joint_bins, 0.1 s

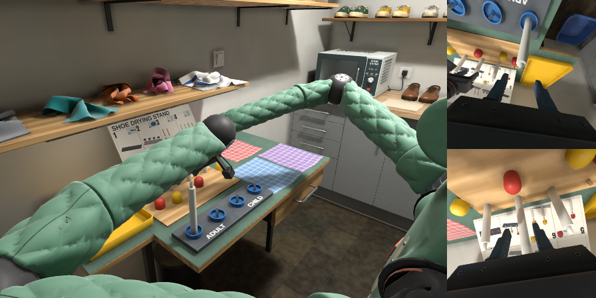R joints 113 33 -112 102 -113 64 -103, 905 -84 134, 64 0 -77, 0 100 0, 45. L joints 113 49 -93 130 -106 85 -99, 676 144 231, 60 0 -80, 0 100 0, 54. Torso joints 477. Base. Camera 114 603 645, 61 -67 -42, -74 -67 0

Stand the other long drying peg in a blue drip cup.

127 127 128 126 128 127 127 102 127 128 129 119 140 130 117 129 128 128 128 128
